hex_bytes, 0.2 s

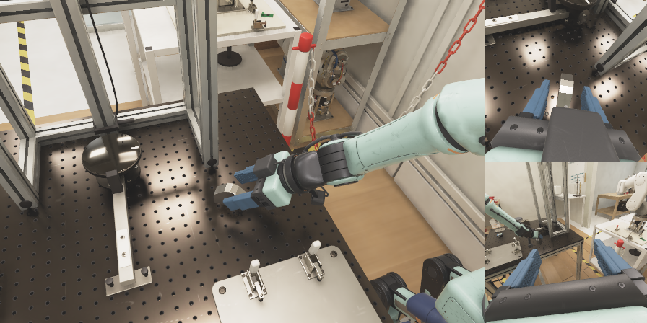R 592 268 564, -97 17 17, 15 -14 98, 94. L 15 548 409, -71 66 23, 30 -1 95, 58. Camera 596, 3 75 66, 100 -5 0

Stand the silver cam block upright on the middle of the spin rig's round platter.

80080080080080080000080B804869800800800615
